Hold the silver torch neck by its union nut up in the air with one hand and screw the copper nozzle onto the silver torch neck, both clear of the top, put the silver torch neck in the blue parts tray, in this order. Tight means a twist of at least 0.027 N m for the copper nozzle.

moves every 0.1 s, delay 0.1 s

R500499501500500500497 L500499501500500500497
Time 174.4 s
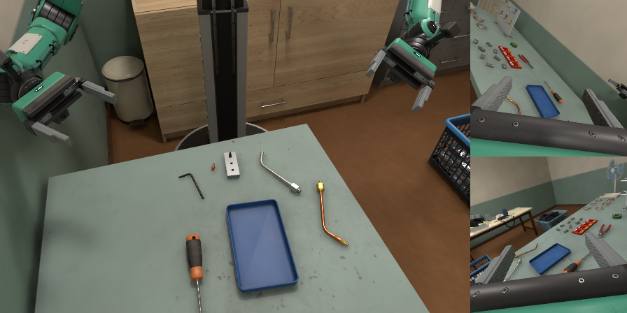C546 R438599368590507457456507410110e373610483 L583607398448507415421458544110e639583532

R501500501500501498500 L498500500501499500500
R504500501499502495494 L496502498502498499496
R508502502499505491500 L493505496503497499500
R512504502499507487497 L490508493505495498496
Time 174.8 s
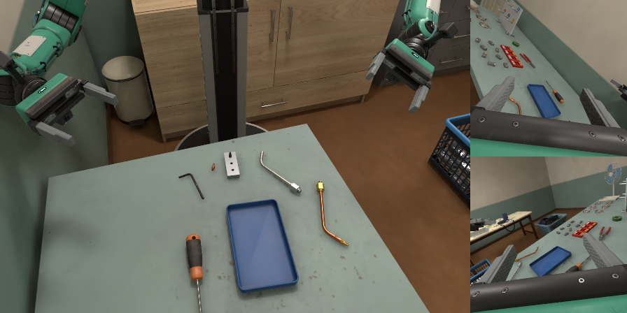C546 R439600368589501454454508411104e375611484 L582608397450509414420458542103e639583531

R515504502499508485500 L488509492506493498500
R515505503499508484496 L487510492507493498497
R515506504500509484500 L485512492507493498500
R515507504501509484497 L485512492507493497496
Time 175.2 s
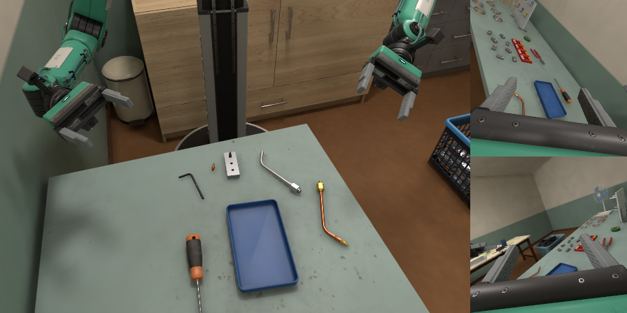C546 R445602369581482444447519417097e389621491 L576612393459519411415457530096e639584525

R516507505501508484500 L485512493507492497500
R516508506502508484495 L485513493508492497497
R516509507503508484500 L484513493508493498500
R517512509505508484495 L484513494507493498496
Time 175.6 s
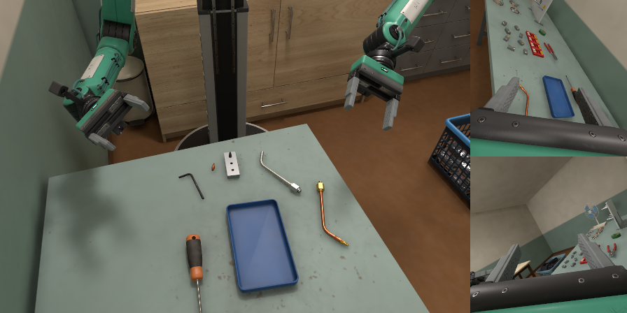C546 R452606371567466434444535425089e409628499 L569618389470530409411457515089e638586517

R518514510507508485500 L483513495507493498500
R518515511508508486495 L484513495507493497496
R519518513510507488500 L484513495507493497500
R519520515512506490495 L484514496507493498497
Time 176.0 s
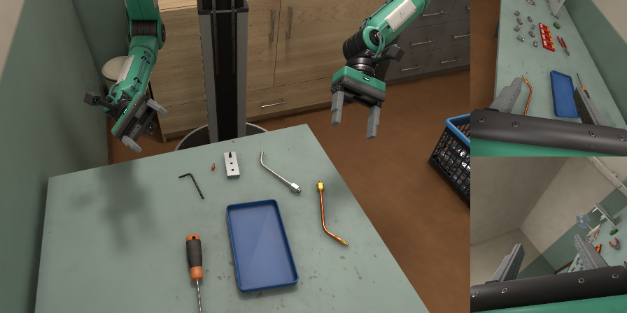C546 R460613375549461422445555437079e429631510 L563625386481541411409460501081e632592508

R518523517515505493500 L484514497507493498500
R518524518516505496495 L484514497507492497496
R517525519517504500500 L484514497508492497500
R516524518517502503496 L484514498508493498496e476518485
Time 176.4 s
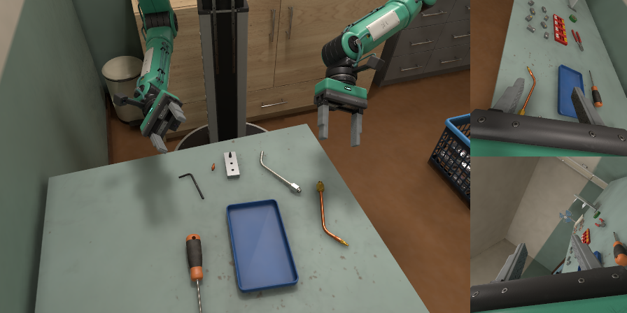C546 R469623383540477411446572457069e437630522 L556631384493551414408463486074e624599501

R514523517517502505500 L485514498507493498500e476517487
R513521517516502507495 L485515499507492497497
R511520517515501509500 L486514499507492497500
R509521516514501510496 L487514500507493498496
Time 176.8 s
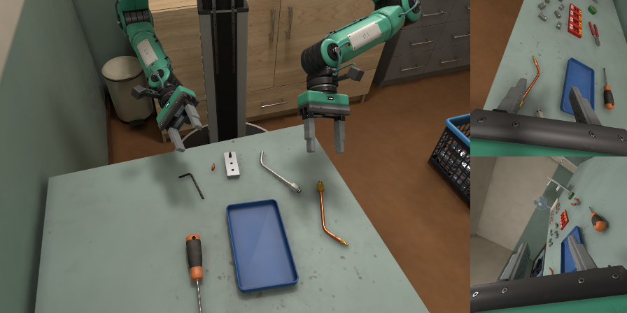C546 R476633390538503408439576477060e416628525 L550638383504561420409469472067e614606494

R509522516514501512500 L488514500507493498500
R510520516513501513496 L490514501507493498496
R509519515512500514500 L491514502507493498500
R509518514512500515495 L491513503507492497497
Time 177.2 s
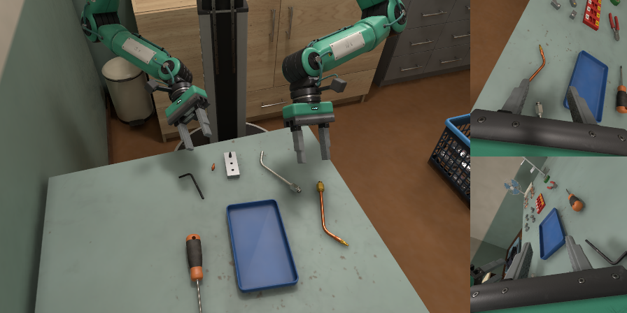C546 R480643397533528410425566493052e394624510 L545645383514569429412475459059e604611489

R509518513511501515500 L491513503507492497500
R508517512509501516496 L492514503507493498496
R508516511507501517500 L494514504507493498500
R508515510506501517495 L495513504507493498497
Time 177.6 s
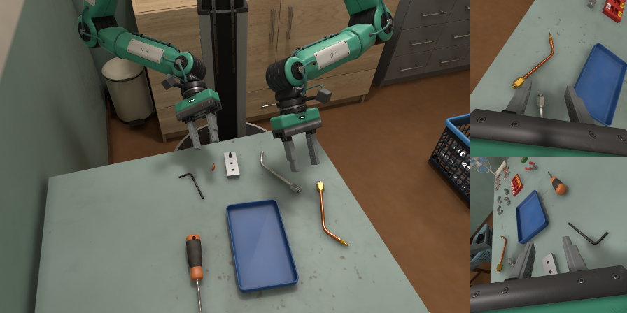C546 R483651403523548416411546502043e394624502 L541651384524575439417484447052e595614484

R507515509505501517500 L496512504507492498500
R506514507503501517496 L497512505507492497497
R504512504502502517500 L498511506507493497500
R503511503501502518500 L499511506507494498500
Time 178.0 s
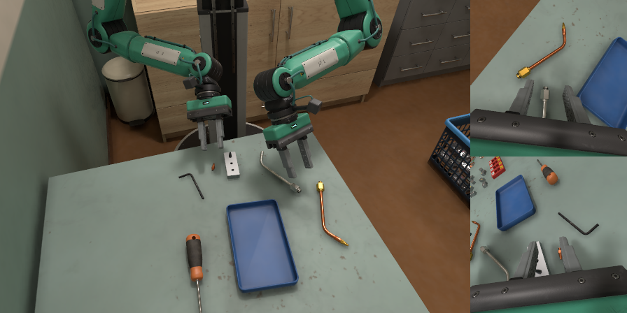C546 R486658406508557418402521506034e401626499 L539657386534580450423493437046e587615480

R502509502500501515500 L500509505505495499500
R502506502500501511500 L500506504504496499500
R501502501500501506500
hold
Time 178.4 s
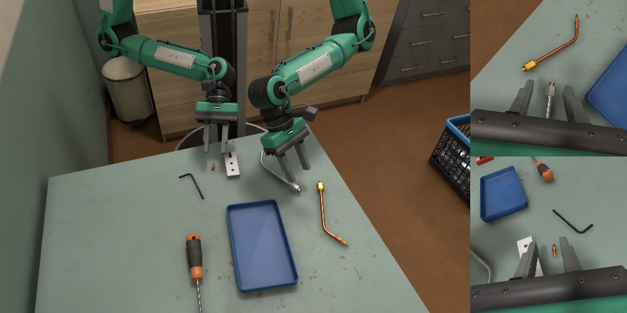C546 R487662406494558419400501508034e409628496 L539661387538583459427500431046e582616478

L500499501500499500500
hold
hold
hold
hold
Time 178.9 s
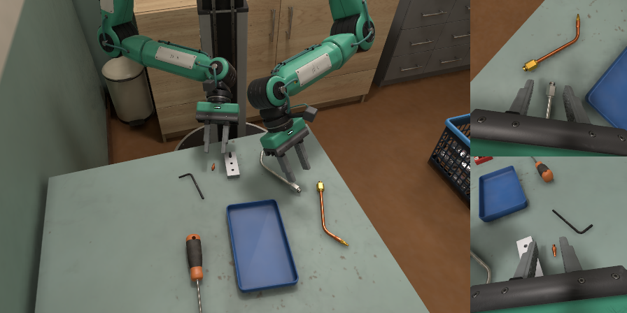C546 R487662406494558419400500508034e410628496 L539661387539583460428500431046e581616478

R499499502
hold
hold
R500500500500500501483 L500499501500500500486
R499502499 L499502500
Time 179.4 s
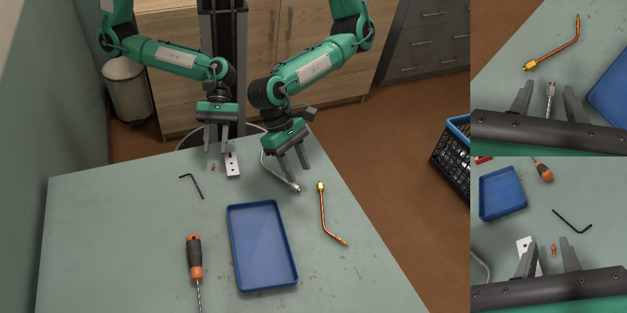C546 R487662406494558419400500508031e409628496 L539661387539583460428500431046e581616478

R499505497499501500500 L499506499500499500500
R498511494 L498512498
R497516492500501500500 L498516497499498500500
R497516493 L499516497
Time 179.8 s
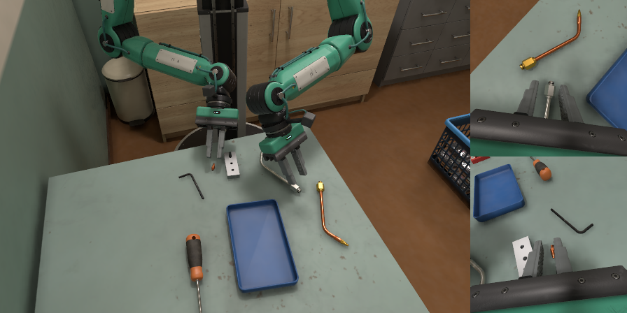C546 R486666404492557418400500509017e410628496 L539665386539583460429500430032e580616478

R499514497 L499513499
R500510499 L499510500
R500507500 L500507501
R500505501 L500504501
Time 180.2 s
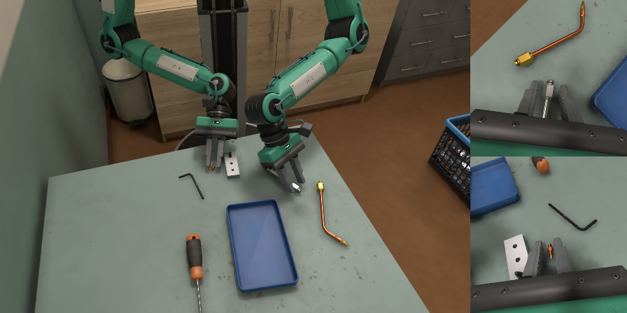C546 R486671402492557418400500510017e411628494 L538671385540583460430500429032e578617478

R500503501 L500502501
R500503501 L500501500
hold
hold
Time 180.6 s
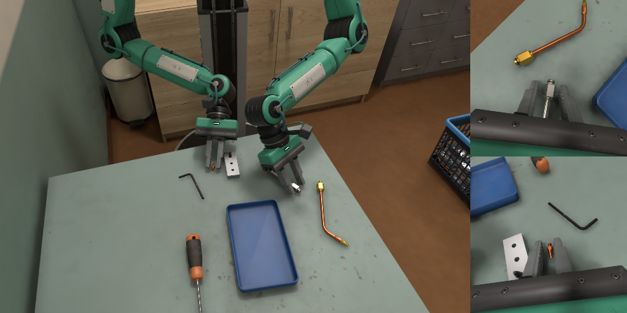C546 R486672402492557418400500510017e411628494 L538672385540583460430499429032e577617478

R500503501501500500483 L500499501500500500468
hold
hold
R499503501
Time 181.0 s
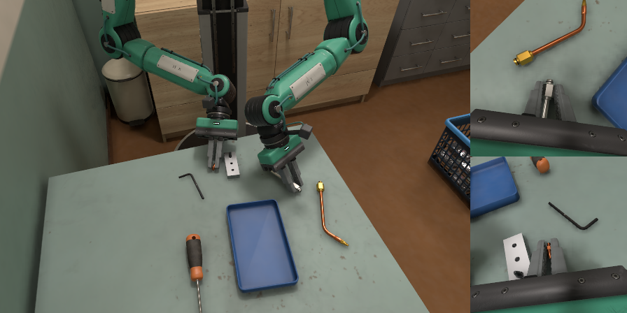C546 R486672402492557418400500510008e411628494 L538672385540583460430499429018e577617478

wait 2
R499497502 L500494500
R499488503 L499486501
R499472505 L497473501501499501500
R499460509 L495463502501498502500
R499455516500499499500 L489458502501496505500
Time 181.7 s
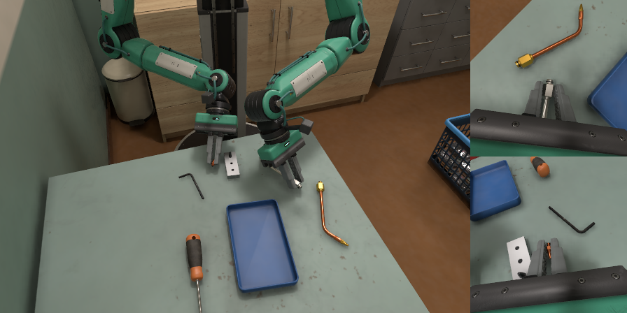C546 R486666403492557419400500509008e410628495 L538666385539583461430499429018e578617477

R499453521501497499500 L483458502503494509500
R498456526501496499500 L476465502504492512500
R498462529501496498500 L471476502504491513500
R498468531501496498500 L467486502503491513500e470503495
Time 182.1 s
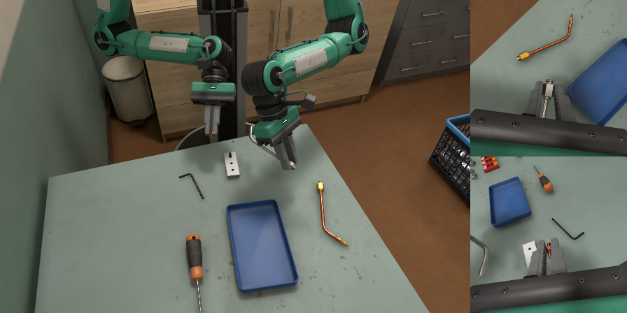C546 R485647412496559419400501505008e405627498 L531649386531589467437494423018e575615473

R499473528502495498500 L466493502503492513500
R500480519502494498500 L470499502503493512500
R501485509502494498500 L475502501503494510500
R501492501502495498500 L483503500502495508500
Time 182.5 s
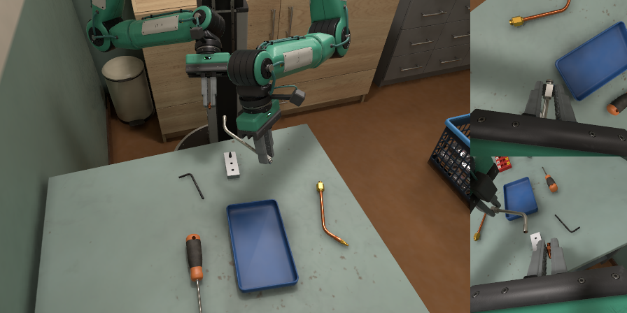C546 R484635423505561421400505498008e400626502 L517646386517595475449487415018e563616472

R501497496501497499500 L490501500501497505500
L496500501
L499499502500500501500
hold
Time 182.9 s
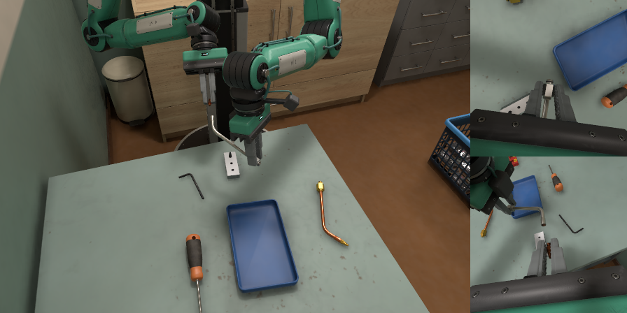C546 R484633422510562423400506493008e398625500 L511647386511597478454485412018e558617472

hold
R501500499500499502500
R502500497500499505500
R503500495500499510500
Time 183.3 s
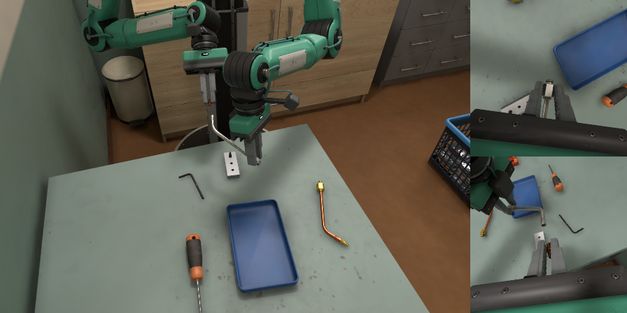C546 R485633422510562423400505492008e398625499 L511647386510597478454485412018e559617472

R503500494500499513500
R503500493500499514500
R503500492499498515500
R503500493500498515500e516501486
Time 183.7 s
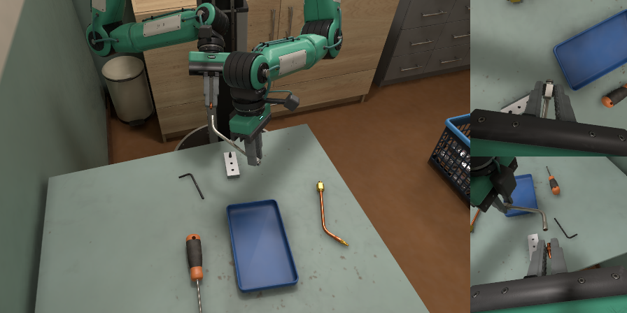C546 R486633419500563422401488490008e403627493 L511647386511597478454485412018e559617472

R503500494500499514500
R502499496500499510500 L500499501
R501499498500499507500
hold
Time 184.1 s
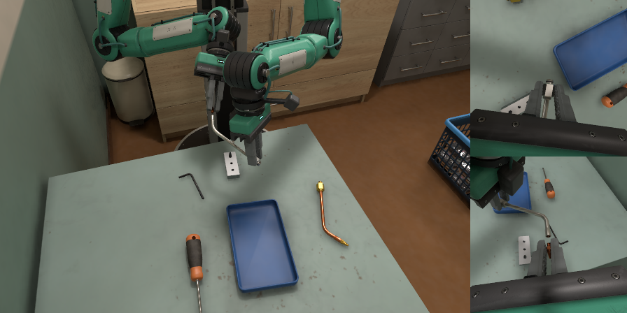C546 R487633416489561422406467488008e410627487 L512647386510597478454485412018e558617472

hold
R500499501499500500500
hold
hold
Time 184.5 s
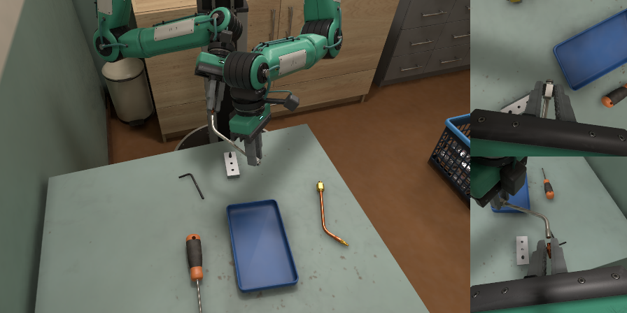C546 R487633415488561422407465488008e410627487 L511647386511597478454485412018e559617472

R500499499
R500499497500501501500
R500499496
R501499496
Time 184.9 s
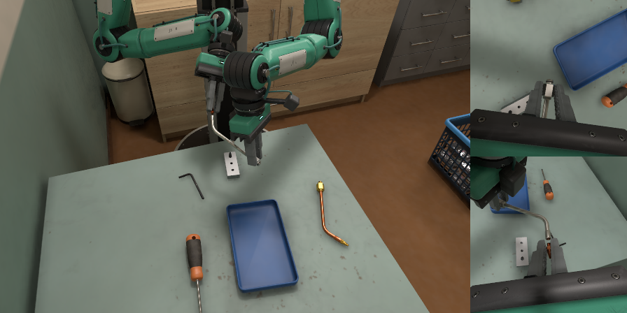C546 R487634415487561422407465488008e410627486 L511647386511597478454485412018e559617472

R501500497
R500500497
R500499498501500496500
R500499499501501492500
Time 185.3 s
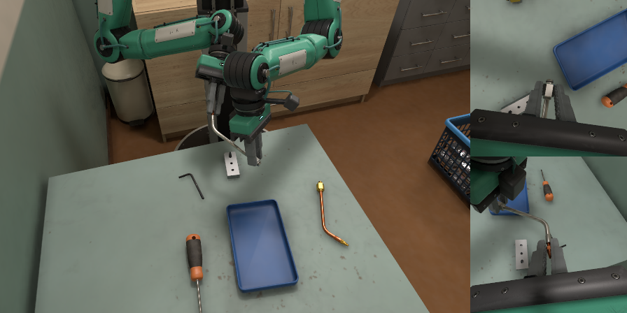C546 R487634413486561422407464489008e411627485 L511647386511597478454485412018e558617472

R499499500500501488500
R499499500500502485500
R500499500501502484500
R500499500501502483500
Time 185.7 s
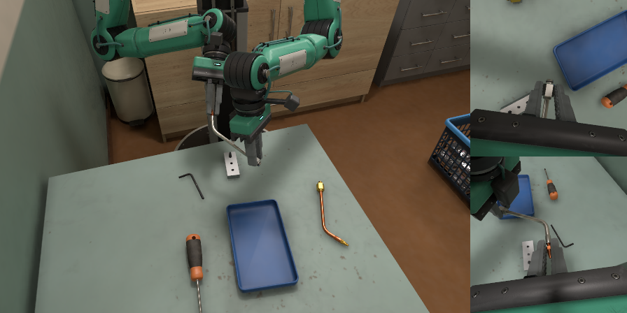C546 R487634412496564423402481490008e408627488 L512647386511597478455485412018e558617472

R500500500501502483500
R500500501501501484500
R499499503500501489500
R499499504500501494500
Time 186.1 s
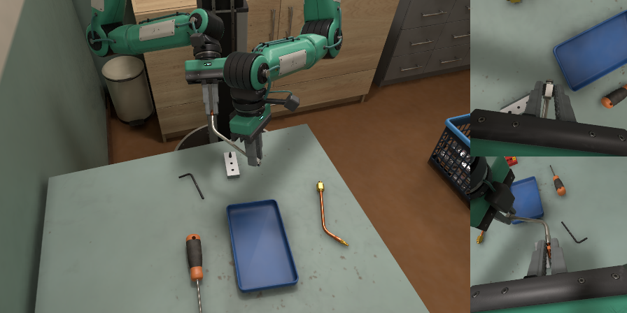C546 R487634412511565425401507492008e402626494 L512647386511597478455485412018e558617472

R501499504
R501499504
hold
R500499503
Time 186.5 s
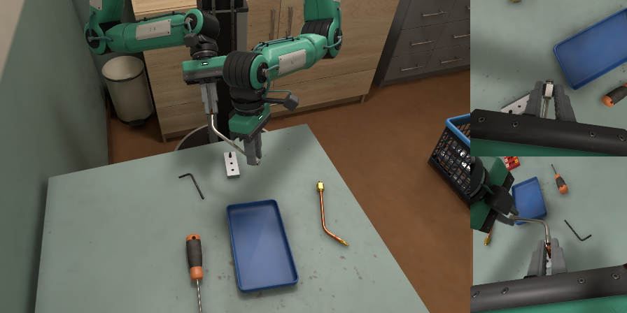C546 R486633413513564425401512493008e401626495 L511647386510597478454485413018e558617472

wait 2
R500499502500500496500
R500500501501501491500
R499500500501501487500e492499511
R499499500501501484500
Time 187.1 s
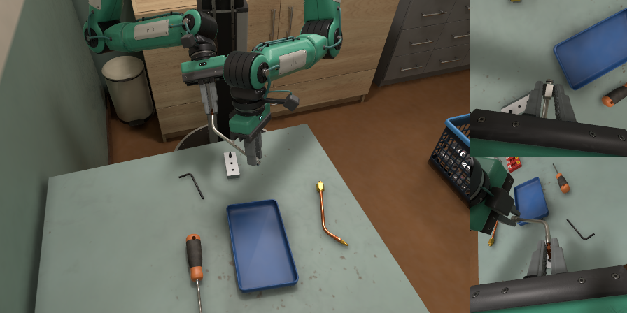C546 R487634413517564425402519494008e399625497 L511647386510597478454485412018e558617472

R499499501501502484500
R499499501501502486510
R499500501501501491507
R500500501500500496511
